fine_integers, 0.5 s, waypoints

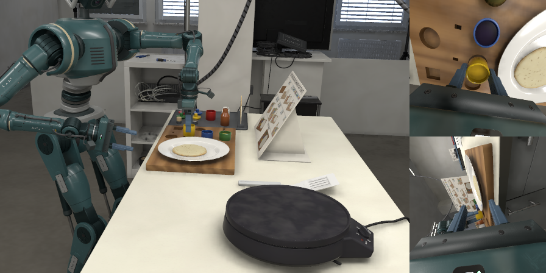R 362 -197 921, 83 51 -24, -20 -12 -97, 50. L 459 72 915, 0 1 -100, 33 -94 0, 47. Base. Camera 1208 -1494 1432, -38 87 -30, 91 41 3
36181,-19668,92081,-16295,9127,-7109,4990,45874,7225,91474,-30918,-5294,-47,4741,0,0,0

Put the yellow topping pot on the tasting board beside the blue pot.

36190,-19690,92072,-16289,9117,-7119,4990,45934,7247,90944,-30923,-5293,-60,3761,2,-14,-1
